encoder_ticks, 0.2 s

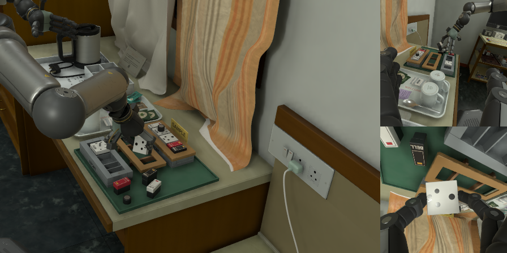R joints 100 108 -117 136 -50 -26 4, 392 -424 118, 50 2 -87, -20 97 -10, 40, tips 0 -32 144, 23 104 128, 0 26 146, -23 104 128. L joints 50 51 -50 90 -58 56 131, 511 106 284, -19 -98 -7, -98 18 10, 126, tips 0 76 145, 23 -74 147, 0 -74 147, -23 -74 147. Torso joints 695. Camera -506 -1253 927, 69 50 -52, 62 -78 8
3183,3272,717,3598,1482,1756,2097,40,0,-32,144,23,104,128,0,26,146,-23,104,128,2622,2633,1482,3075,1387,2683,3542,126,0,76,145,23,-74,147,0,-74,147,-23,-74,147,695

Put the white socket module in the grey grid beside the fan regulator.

3210,3283,702,3597,1469,1805,2291,25,0,0,132,23,104,128,0,-21,119,-23,104,128,2622,2632,1481,3075,1387,2683,3541,126,0,76,145,23,-74,147,0,-74,147,-23,-74,147,696
